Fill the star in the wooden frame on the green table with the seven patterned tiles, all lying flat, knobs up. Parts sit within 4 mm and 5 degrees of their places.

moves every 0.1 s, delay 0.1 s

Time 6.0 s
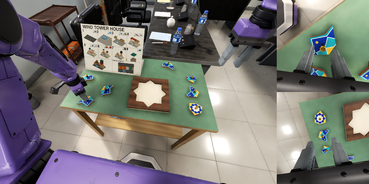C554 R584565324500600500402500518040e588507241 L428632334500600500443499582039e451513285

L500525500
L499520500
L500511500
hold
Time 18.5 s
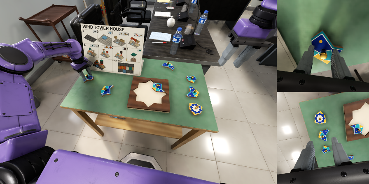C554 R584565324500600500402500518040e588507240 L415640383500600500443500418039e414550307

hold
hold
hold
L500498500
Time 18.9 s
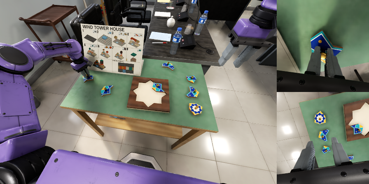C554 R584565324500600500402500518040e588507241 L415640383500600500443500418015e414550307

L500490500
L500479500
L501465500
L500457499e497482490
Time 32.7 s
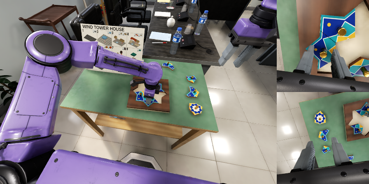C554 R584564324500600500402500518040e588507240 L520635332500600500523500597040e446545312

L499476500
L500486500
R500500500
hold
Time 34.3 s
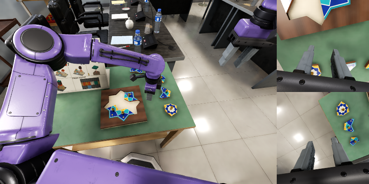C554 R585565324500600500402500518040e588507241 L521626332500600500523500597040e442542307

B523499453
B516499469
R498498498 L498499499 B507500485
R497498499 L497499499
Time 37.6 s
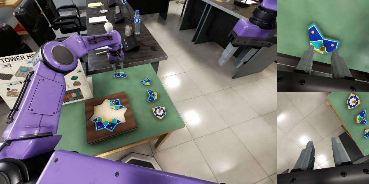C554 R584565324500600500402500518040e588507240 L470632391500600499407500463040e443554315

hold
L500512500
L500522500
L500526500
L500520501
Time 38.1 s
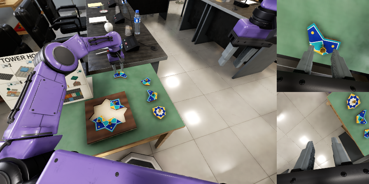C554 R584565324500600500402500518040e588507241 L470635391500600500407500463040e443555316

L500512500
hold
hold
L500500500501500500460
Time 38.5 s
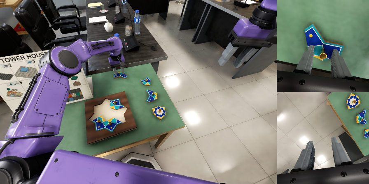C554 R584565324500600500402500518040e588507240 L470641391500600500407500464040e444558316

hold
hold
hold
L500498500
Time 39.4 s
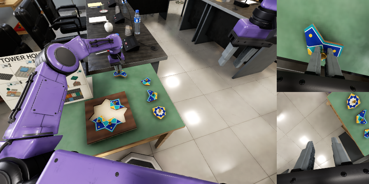C554 R584565324500600500402500518040e588507240 L470635391500600501407500464014e443554315

L500481499
hold
hold
hold
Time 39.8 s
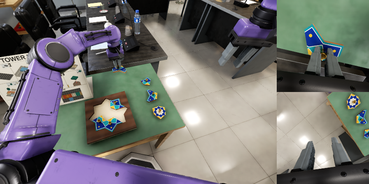C554 R584564324500600500402500518040e588507241 L470626391500600500407500464014e442551314

hold
L496499488500507500500
L492499475500515500500
L487499458499525500500
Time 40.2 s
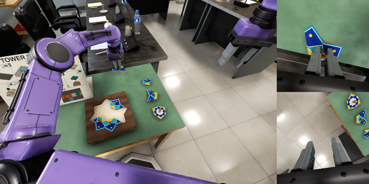C554 R584565324500600500402500518040e588507240 L470626390500600500406500465014e441550314

L484499446499532500500
L482499437499537500500e449470471
L482499433499540500500e446477468
L482499431499541500500e445484466
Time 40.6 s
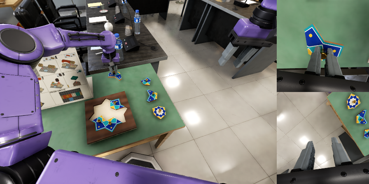C554 R584565324500600500402500518040e588507241 L465626374500600501400500498014e427539306

L482499430499542500500e446491465
L481499430499542500500e447497463
L480500430499542501500e448504461
L480500431499542501500e449511459
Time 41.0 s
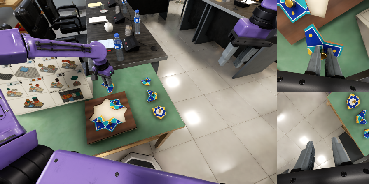C554 R584565324500600500402500518040e588507240 L459626351500600501410500545014e408534294

L481500432498541501500e449519458
L483499438498537501500
L485501446498532501500e459533465
L489505459499525501500e466541475
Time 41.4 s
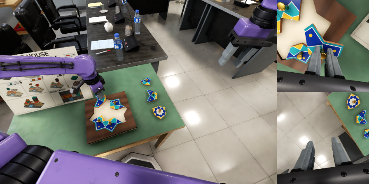C554 R584564324500600500402500518040e589507241 L452626329500600501441500581014e391540280

L491511470499519501500e473543483
L495517483e483534493
L497520492499505500500
L499517497
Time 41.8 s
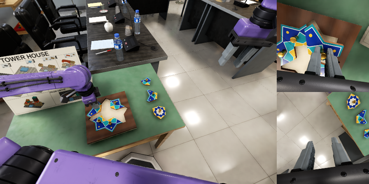C554 R584564324500600500402500518040e589507241 L449629317500600500463500593014e381553273

L500511499500501500500
L500506500
L500502500
hold
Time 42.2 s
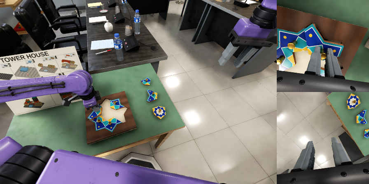C554 R584564324500600500402500518040e588507240 L449634316500600499464500593014e380556274

hold
L500502500
L500504500
L501505499
hold
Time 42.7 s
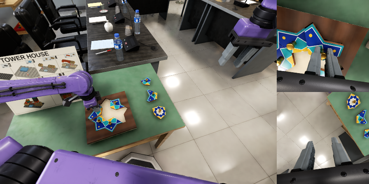C554 R584564324500600500402500518040e588507240 L449635316500600500464500593014e381556274

L501504498
L500505499
L499506499
L498505499
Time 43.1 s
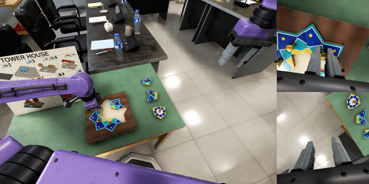C554 R584564324500600500402500518040e588507240 L449636316500600500464500593014e381556275

hold
hold
hold
L499500500500500500525
hold
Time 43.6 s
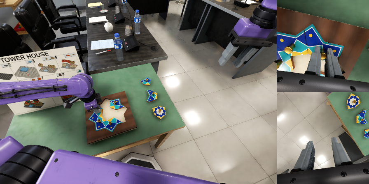C554 R584564324500600500402500518040e588507240 L449637316500600500464500593014e380556274

hold
L500500500
L500498500
L501487500
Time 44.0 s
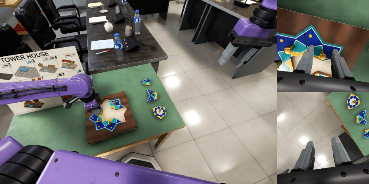C554 R584564324500600500402500518040e588507240 L449637316500600500464500593039e380557274

L502475501e498500495
L509473508e507486506
L519479516e520471521
L532489527500499501500e537457539
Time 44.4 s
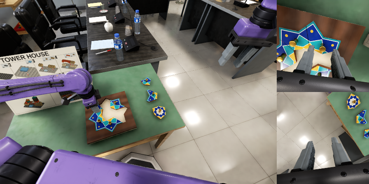C554 R584564324500600500402500518040e589507241 L450630317500600500464500593039e380556273

L544495536e549460548
L552499542
L556500544
L557500545
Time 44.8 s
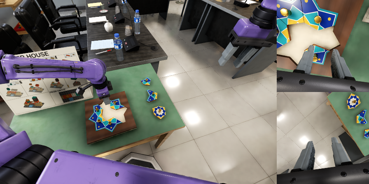C554 R584564324500600500402500518040e588507240 L464628329498600499463500593039e395542288

L557500545
L557501545501499498500e557504536
L557501545e556510532
L557501545e557515529
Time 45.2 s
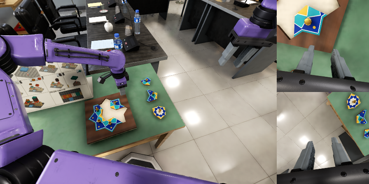C554 R584564324500600500402500518040e588507240 L483628344499600499463500593039e416539302

L556500545e559518525
L556500546
L555501545501499499500
L550503541
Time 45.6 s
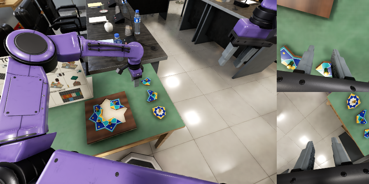C554 R584564324500600500402500518040e588507240 L502628359499600499462501593039e436544311

L544506535
L533509527
L524511520
L514508512
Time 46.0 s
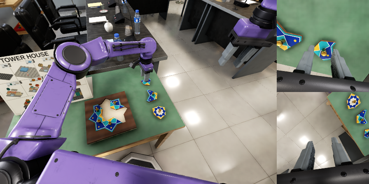C554 R584565324500600500402500518040e588507240 L516631370500600499462501592039e456554314

hold
hold
hold
hold
hold
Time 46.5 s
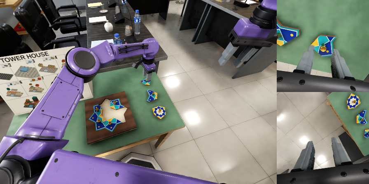C554 R584564324500600500402500518040e588507241 L519632372500600500462500592039e461558315

L500500501
hold
L500500501
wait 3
L499511500
L499521500
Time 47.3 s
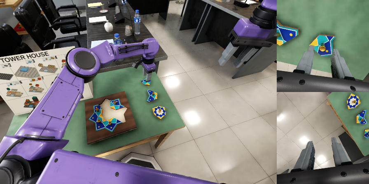C554 R584564324500600500402500518040e588507240 L519632373500600500462500592039e461558315

L499525499
L500520500
L500511500
L500505500
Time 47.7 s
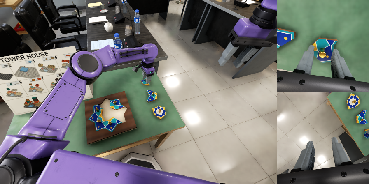C554 R584565324500600500402500518040e588507240 L519640373500600500462500592039e462561315

hold
L500500500500500500460
L500500500
hold
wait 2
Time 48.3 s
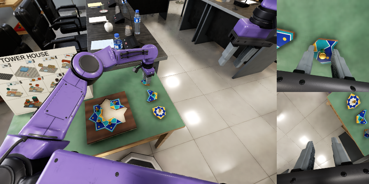C554 R584564324500600500402500518040e588507240 L519640373500600500462500592039e462562315

hold
hold
hold
L500498500
L500490500
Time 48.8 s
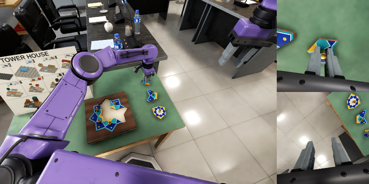C554 R584564324500600500402500518040e588507240 L519640373500600500462500592015e462562315

L500479500e497492500
L500465500e495485498
L500457500e495482497
L500465499
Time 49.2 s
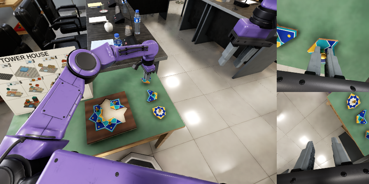C554 R584565324500600500402500518040e588507240 L519633373500600500462500592015e461560315

hold
hold
hold
hold
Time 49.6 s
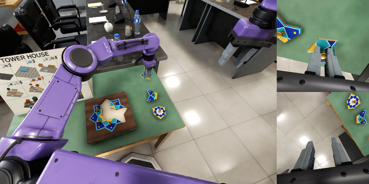C554 R584565324500600500402500518040e588507240 L519626372500600500462500592015e460556314

L500499500
L495499496500499500500
L485499489500497500500
L472499481500495500500
L460500471500493500500
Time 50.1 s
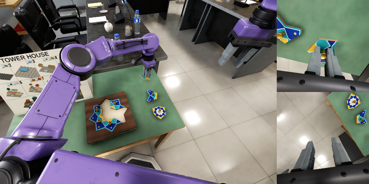C554 R584565324500600500402500518040e588507240 L517626371500600500461500592015e458554314

L451499464499491500500e442470490
L446499459499490500500e439472486
L444499458499490500500e439475481
L443500457499490501500e441478477
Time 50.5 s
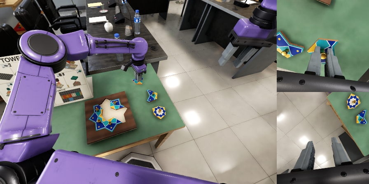C554 R584565324500600500402500518040e588507240 L502626361500600501452499588015e440544311

L443500457499490501500
L443500457499490501500
L443500458499490500500
L442499458499490500500e443497463
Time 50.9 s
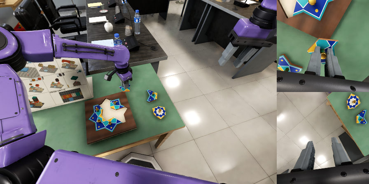C554 R584565324500600500402500518040e588507240 L483626347500600501442499582015e420537303

L446500460499490500500e446502462
L452500463499491501500e452507463
L462503470499493501500
L471508477499495501500
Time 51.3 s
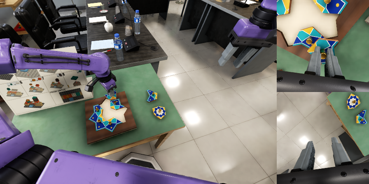C554 R584565324500600500402500518040e589507241 L465626333501600501433500574015e401537290

L481514485
L489519492499498501500
L495518497
L499514500
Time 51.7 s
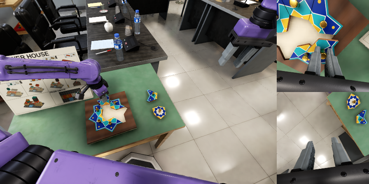C554 R584564324500600500402500518040e589507241 L457630327500600500430500571015e394540284

L500508501
hold
hold
hold
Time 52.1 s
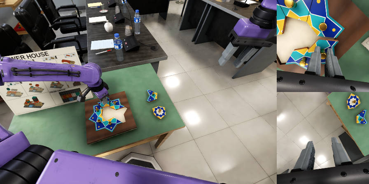C554 R584564324500600500402500518040e588507240 L457634327500600500430500571015e394541286

hold
hold
L500499499
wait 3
L500502499
L501504499
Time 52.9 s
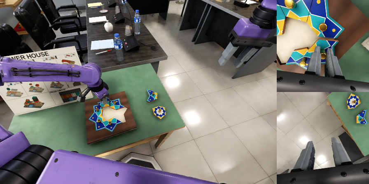C554 R584564324500600500402500518040e588507240 L457634327500600500430500571015e394541286

L502505497
L502504496
L502504496
L501505498
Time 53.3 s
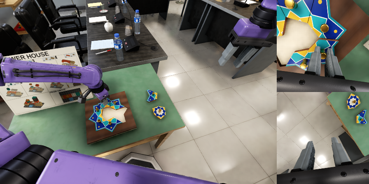C554 R584564324500600500402500518040e588507240 L457635326500600500430500571015e395541286

L500506500
L500505503
hold
L500501502
